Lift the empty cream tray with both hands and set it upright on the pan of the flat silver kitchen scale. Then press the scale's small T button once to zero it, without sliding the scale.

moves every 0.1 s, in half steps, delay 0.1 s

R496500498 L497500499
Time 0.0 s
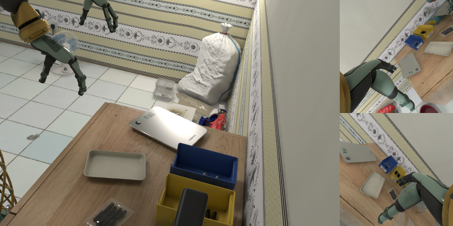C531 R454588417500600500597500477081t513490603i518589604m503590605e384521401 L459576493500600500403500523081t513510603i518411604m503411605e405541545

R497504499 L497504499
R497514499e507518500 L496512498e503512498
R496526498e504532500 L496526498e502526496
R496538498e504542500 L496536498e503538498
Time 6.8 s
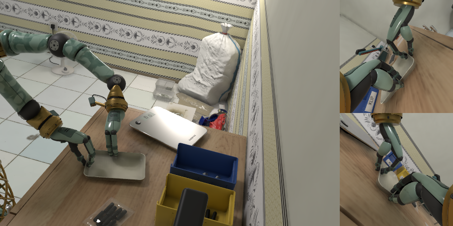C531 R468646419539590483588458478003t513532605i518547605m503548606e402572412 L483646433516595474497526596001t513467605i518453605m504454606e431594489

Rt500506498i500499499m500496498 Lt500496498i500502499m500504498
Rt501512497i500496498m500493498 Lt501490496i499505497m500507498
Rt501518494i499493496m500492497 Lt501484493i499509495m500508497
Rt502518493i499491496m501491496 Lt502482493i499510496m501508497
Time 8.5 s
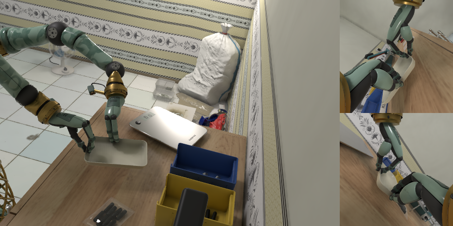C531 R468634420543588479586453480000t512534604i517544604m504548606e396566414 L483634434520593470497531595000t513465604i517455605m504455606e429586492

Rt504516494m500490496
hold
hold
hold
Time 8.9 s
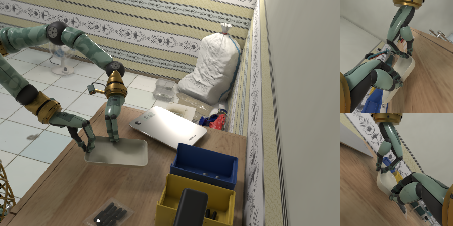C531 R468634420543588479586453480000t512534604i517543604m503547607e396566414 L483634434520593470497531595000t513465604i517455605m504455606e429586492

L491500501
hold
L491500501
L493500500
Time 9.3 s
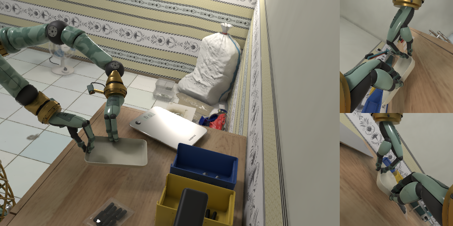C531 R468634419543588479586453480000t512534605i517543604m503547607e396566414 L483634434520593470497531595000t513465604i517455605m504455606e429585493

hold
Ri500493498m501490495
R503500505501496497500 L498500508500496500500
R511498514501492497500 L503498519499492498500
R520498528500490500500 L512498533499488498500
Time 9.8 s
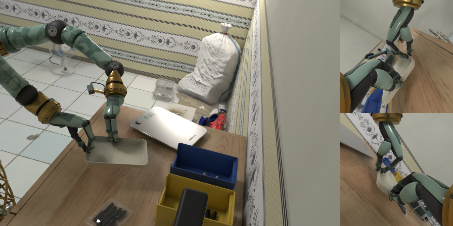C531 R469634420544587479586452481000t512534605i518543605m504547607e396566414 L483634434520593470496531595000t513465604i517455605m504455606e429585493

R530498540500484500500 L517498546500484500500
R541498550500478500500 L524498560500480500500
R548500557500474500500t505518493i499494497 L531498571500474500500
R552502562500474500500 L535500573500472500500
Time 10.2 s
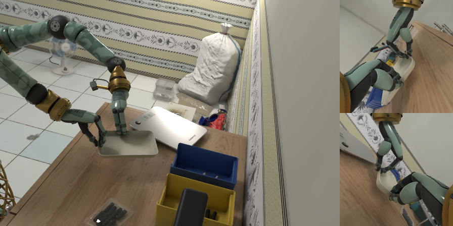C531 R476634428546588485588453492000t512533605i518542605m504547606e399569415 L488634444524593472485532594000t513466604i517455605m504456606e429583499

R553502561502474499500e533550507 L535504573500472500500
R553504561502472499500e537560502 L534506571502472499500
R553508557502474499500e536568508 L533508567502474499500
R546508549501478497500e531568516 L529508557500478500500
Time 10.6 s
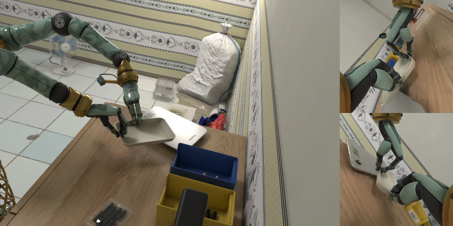C531 R488634442547588494588453510000t512533605i518543604m504547606e405578417 L497635461529593478466532589000t513466604i517455605m504456606e429583507

R538508540501482497500e523564521 L523508547500480500500
R526506529502486499500e516556518 L514506534500486500500
R515504519501490497500 L507504522500490500500
R504502510 L500504512
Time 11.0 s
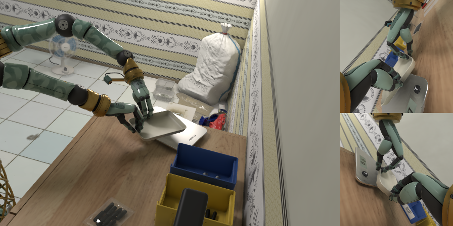C531 R498637452548588501586453523000t512533605i518543604m504547606e410590421 L504637472532593482454532583000t513466604i517455605m504456606e430585510

hold
R492500498502500499500
R491500496
Lm500506497
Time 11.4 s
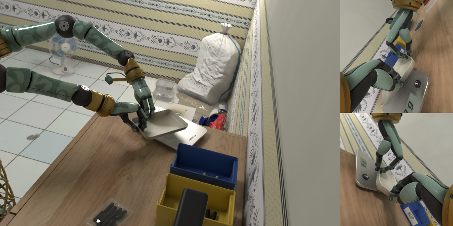C531 R499637454548587502584453525000t512533605i518542604m504547606e411593422 L505637474532593483452532582000t513466604i517455605m504456606e430585510

R491506496 L495506496
R491516496 L493514497
R491520496t506518493i499495498m500490495 L493516497
R491516496e506522494 L493516497
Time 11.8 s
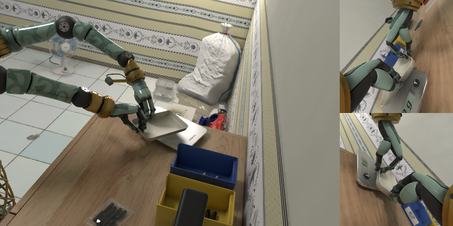C531 R500638454548587503584453525000t512533605i518542604m504547606e411594422 L505639474532593483452532582000t513466604i517455605m503456606e430586510

R489512498e506520491 L493512497
R490508495 L492508495
hold
hold
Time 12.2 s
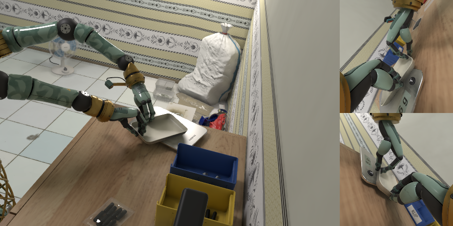C531 R500641454548587503584453525000t512533605i518543604m504547606e412596421 L505642474532593483452532582000t513466604i517455605m503456606e431588511

hold
Rt504512496i500497499m500493497
R492498498t501503499i500499499m500498499
R492496498t500499500i500501500m500501500e502512496
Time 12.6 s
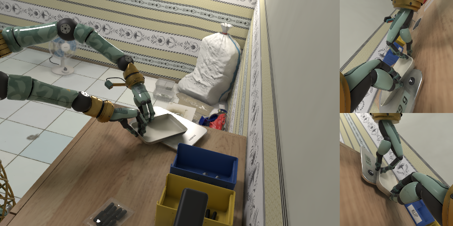C531 R499641454548587503584452525000t512533605i518543605m504547607e412597421 L505642474532593483452532582000t513466604i517455605m503456606e431588511

R491496496t500498500i500503500m500503500
R490494495t501497500i500504501m500504500
R491488496t502496499i500506500m500505499
R491476496t502494499i500507500m500505499
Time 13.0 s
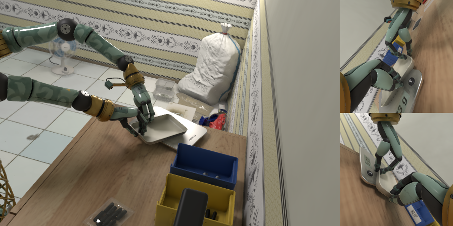C531 R499640454548587503584452525005t511529605i518545605m504549607e412597420 L505642473532593483452532582000t513465604i517455605m503456606e431588511

R488466496t501497499i500504500m499501499 L496500500502498499500t501484493i500510495
R479462490t501490500i500511501m499508500 L498500501502494499500
R467460481t500489500i500513501m499511500 L499498503500490500500
R446458468t500491500 L505498504500482500500
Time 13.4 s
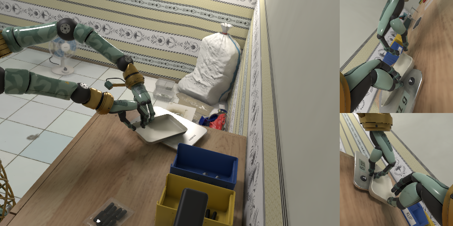C531 R498634453549587503584452524017t513524604i518553605m504554606e411591419 L505642474533593484451531581000t513465604i518455605m503456606e431588510

R429456460 L510498505500476500500
R426460459 L515498505500470500500
R433468462 L517498504499468498500
R448478471 L516500506499470498500
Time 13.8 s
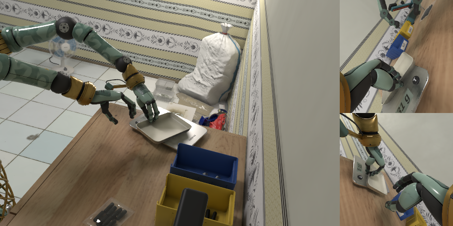C531 R486624446549587503584452524036t513515604i518564606m503564606e404576406 L508642475535593490437531571000t513466604i518455605m503456606e430586508

R467486481 L515500505502472499500
R482494490 L511500502502480499500
L506500501500486500500
hold
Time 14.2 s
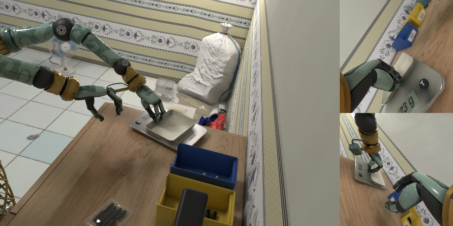C531 R478620442549587503584452524037t513515604i518564606m503564606e399571400 L513642476537593497424532557000t513466604i519455605m503456606e431586504

hold
hold
hold
hold
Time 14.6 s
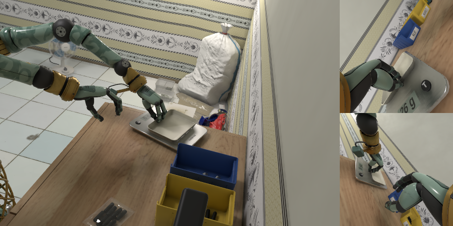C531 R478620442549587503584452524037t513515604i518564606m503564606e399571400 L513642476536593498423531555000t513466604i519455605m503456606e431586502

hold
hold
L493498500t500492497i499505498m500503499
Lt499500500i500501500m500501500
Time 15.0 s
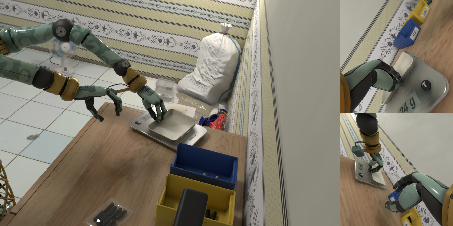C531 R478620442548587503584452524037t513515604i518564606m503564606e399571400 L513642476536593498423531555000t513465604i519455605m503456606e431586502

L493496500t500501500i500498500m500498500
Lt500502500i500497500m500497500
L494492499t500503500i500496500m500496500
L496486500t500507499i500493500m500492499
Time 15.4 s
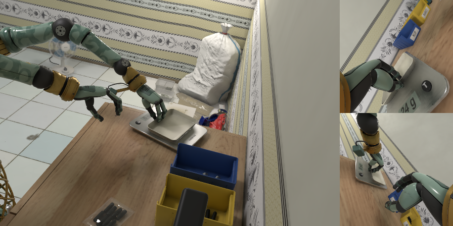C531 R478620442548587503584452524037t513515604i518564606m503564606e399571400 L513641476536593498423531555002t513468605i518453605m503454606e430586502

L493478500t500506500i500495500
L492470498
L485468498499500503500i499499500
L476470499497502507500t500501500
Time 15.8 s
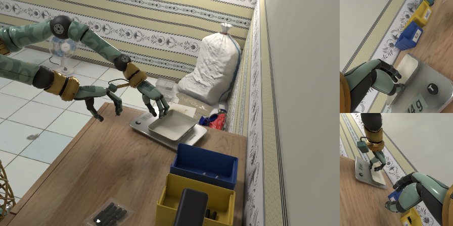C531 R478620442548587503585452524037t513515604i518564606m503564606e399571400 L513636476536593498423531555015t513474604i518447605m503446605e429583501

L460480497494504513500m501500500e486476490
L449488495492504517500
L446496494491504520500
L451504493492504517500
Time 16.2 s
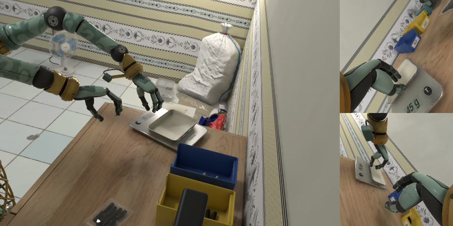C531 R478620442549587503584452524037t513515604i518564606m503564606e399571400 L506632475528596493421527556016t513475604i518447605m504446605e425576500

L463510495494504513500
L477512498
L487508499499502503500
hold
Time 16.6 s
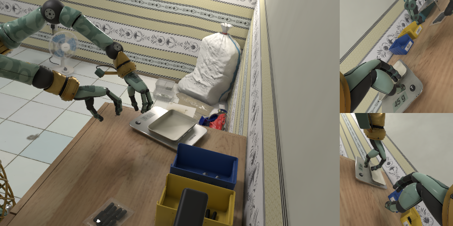C531 R478620442549587503584452524037t513515604i518564606m503564606e399571400 L498633474518598489420521557016t513475604i517447605m504446605e423573502

hold
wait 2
L497500499
L499500498
hold
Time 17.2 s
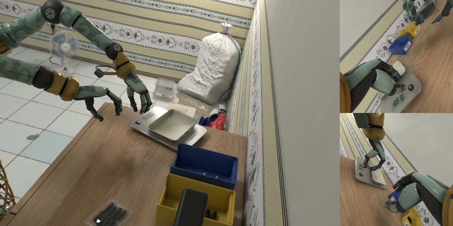C531 R478620442549587503584452524037t513515604i518564606m503564606e399571400 L498634474517598488421521557016t513475604i517447605m504446605e423573502

hold
hold
Lt504499500i500496501
Lt523489497i501481502m499490503
Lt539473487i503457494m499466503
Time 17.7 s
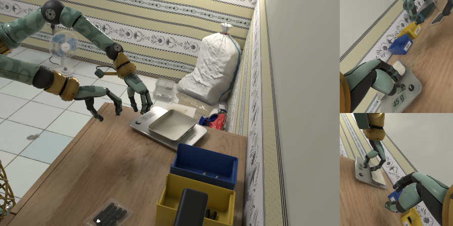C531 R478620442548587503584452524037t513515604i518564606m503564606e399571400 L498634474517598488421521557017t515474605i518444606m504445605e423573502

Lt538459474i504447483m500443493
Lt518453464i504454476m500443482
Lt497461469i502475483
Lt489476481i501489490m500484488
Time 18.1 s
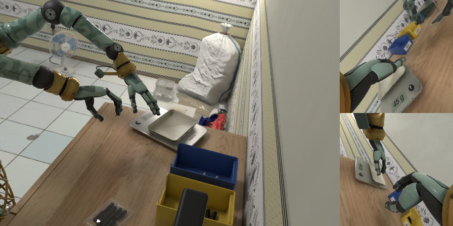C531 R478620442548587503584452524037t513515604i518564606m503564606e399571400 L498634474517598488421521557031t559429575i522387589m503385598e424573502

Lt492492494i499500500m500496497
Lt497504504i495518515m500518511
Lt495517510i492546524m500558512
Lt487528510i494567518m501580484
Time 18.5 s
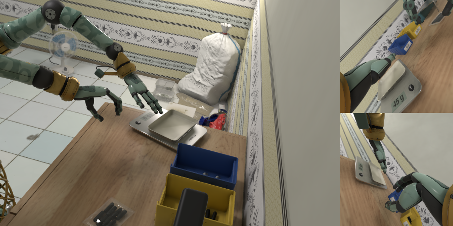C531 R478620442548587503584452524037t513515604i518564606m503564606e399571400 L498634474517598488421521557015t548417567i519391593m503388599e424573502

Lt477536502i497558506m502564461
Lt476533495m501530461
Lt482523494i500512498
Lt491511497i500503499m501501493
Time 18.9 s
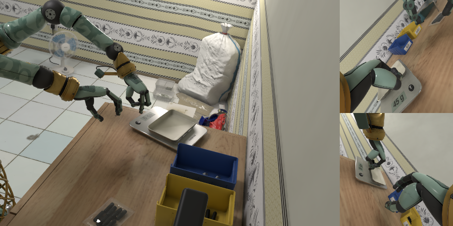C531 R478620442548587503584452524037t513515604i518564606m503564606e399571400 L498634474517598488421521557000t525455570i514456606m505463566e424573502

Lt497503499i500502500
L497506499t498502499i500503499
L497520499
L496530500
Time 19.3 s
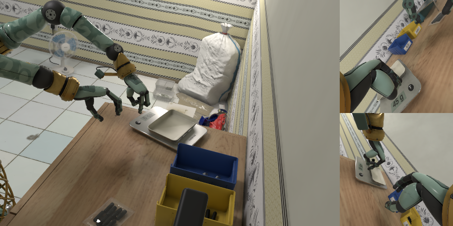C531 R478620442549587503584452524037t513515604i518564606m503564606e399571400 L498635474517598488421521557000t519462568i514458605m506463563e424573502

L496532500i500501500
L497530499500498500500i500501500
L497522499
L496516500
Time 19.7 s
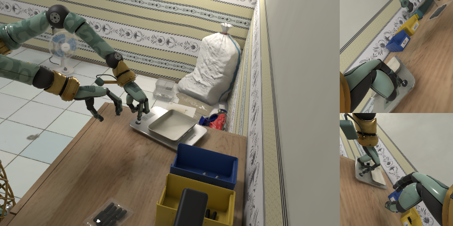C531 R478620442548587503585452524037t513515604i518564606m503564606e399571400 L498642474517598488420521556000t518463567i514459605m506463563e426577504

L496512500
L494510499
hold
L497498499
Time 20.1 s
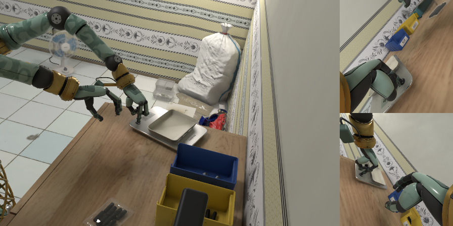C531 R478620442549587503584452524037t513515604i518564606m503564606e399571400 L498643474518598488420521556000t518463567i514459605m506463563e427578506

L497486499
L494472499
L491458501
L484450505
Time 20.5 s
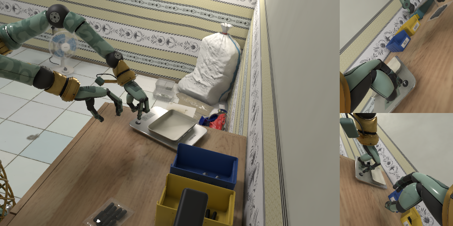C531 R478621442548587503585453524037t513515604i518564606m503564606e399571400 L498639474517598488420521556000t518463567i514460605m506463563e426576504

L475444513
L465442520
L455446526
L453456527e463466509
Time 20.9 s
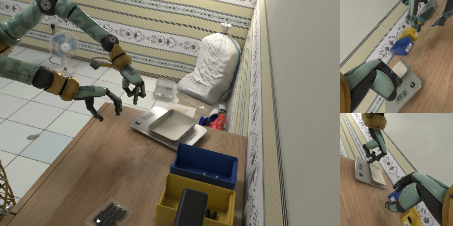C531 R478620442549587503584452524037t513515604i518564606m503564606e399571400 L493627478518598488420521556000t518463567i514460605m506463563e419568505

L458466524e468474506
L467476519e478482507
L475486513e487490506
L484492508e494496502
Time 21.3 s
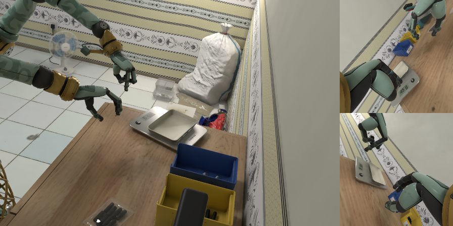C531 R478620442549587503584452524037t513515604i518564606m503564606e399571400 L485620483518598488420521556000t518463567i514460605m506463563e410560508

Le503502498
L496500500
hold
hold
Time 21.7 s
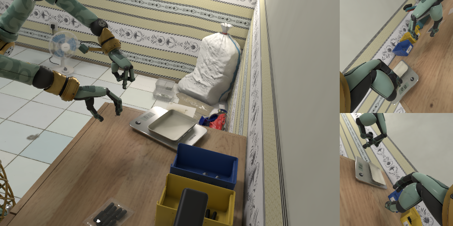C531 R478620442548587503585452524037t513515604i518564606m503564606e399571400 L484620484517598489420521556000t518463567i514460605m506463563e409559509

hold
hold
hold
hold
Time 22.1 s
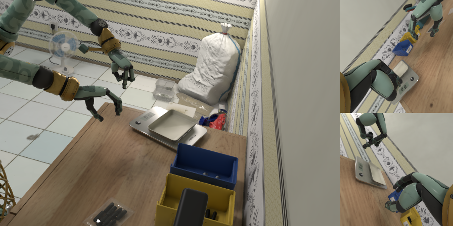C531 R478620442549587503584452524037t513515604i518564606m503564606e399571400 L484620484517598489420521556000t518463567i514460605m506463563e409559509

hold
hold
hold
hold
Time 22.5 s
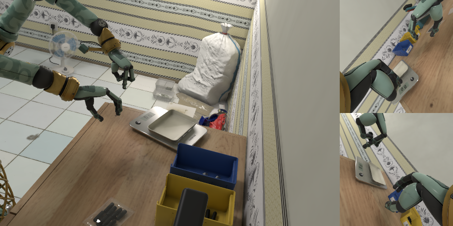C531 R478620442549587503584452524037t513515604i518564606m503564606e399571400 L484620484517598489420521556000t518463567i514460605m506463563e409559509

done
